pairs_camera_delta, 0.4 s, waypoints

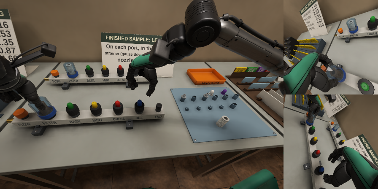R -1 -19 355, -4 72 69, -81 -43 40, 42, tips 15 18 124, 24 75 125, 7 75 125, -10 40 66, -21 39 59. L -341 27 359, -3 72 70, 80 43 -41, 40, tips 16 -20 124, 23 -76 126, 5 -74 125, -10 -43 56, -22 -42 51. Base. Head -19 36. Camera 409, 5 -72 -69

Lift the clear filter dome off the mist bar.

R: position x=+1 y=+0 z=+1 rotation rx=-0.1 ry=-0.1 rz=+0.1 grip=+1 thumb thumb_x=+0 thumb_y=+0 thumb_z=+0 index index_x=+0 index_y=+0 index_z=+0 middle middle_x=+0 middle_y=+0 middle_z=+0 ring ring_x=+0 ring_y=+0 ring_z=+0 little little_x=+0 little_y=+0 little_z=+0 | L: position x=+2 y=-1 z=+1 rotation rx=+1.7 ry=-35.7 rz=-33.6 grip=-15 thumb thumb_x=+5 thumb_y=-42 thumb_z=-17 index index_x=-2 index_y=+26 index_z=-7 middle middle_x=+1 middle_y=+21 middle_z=-7 ring ring_x=+0 ring_y=+0 ring_z=+0 little little_x=+1 little_y=+1 little_z=+0 | base forward=+0 left=+0 turn_left=+0.0
